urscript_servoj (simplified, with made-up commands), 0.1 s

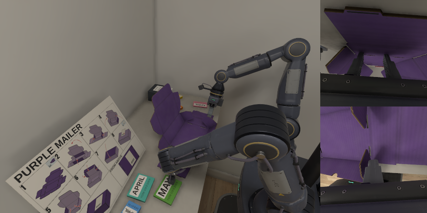R joints 9 11 13 111 -1 55 2, 400 -166 57, 5 37 -93, 4 -93 -36, 0. L joints -2 27 -12 110 44 59 52, 422 98 18, -1 -78 -62, 100 -1 0, 42. Torso joints 351. Base. Camera 261 641 628, 40 -74 -54, -88 -48 0
right: servoj([0.1586, 0.1910, 0.2225, 1.9376, -0.0243, 0.9641, 0.0353])
right: rq_move(255)
left: servoj([-0.0285, 0.4726, -0.2016, 1.9149, 0.7626, 1.0230, 0.9068])
left: rq_move(157)
set_torso([0.351])
set_base([0.000, 0.000, 0.0000])

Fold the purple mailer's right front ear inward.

right: servoj([0.1447, 0.1628, 0.2292, 1.9059, -0.0244, 1.0191, 0.0494])
right: rq_move(162)
left: servoj([-0.0348, 0.4836, -0.2049, 1.9212, 0.7526, 0.9979, 0.9061])
set_torso([0.350])
